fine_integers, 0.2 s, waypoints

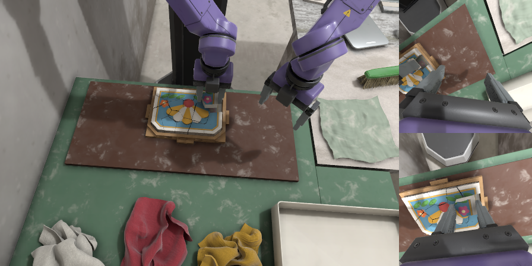R 402 63 78, 0 0 -100, 1 100 0, 46. L 481 237 152, 0 -1 -100, 64 77 -1, 94. Camera 859 32 704, -48 1 -88, -6 100 5
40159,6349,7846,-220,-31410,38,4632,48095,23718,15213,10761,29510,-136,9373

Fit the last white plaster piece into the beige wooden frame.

40570,8100,7897,-58,-31411,-48,3726,48909,25193,15867,8254,30343,46,9373
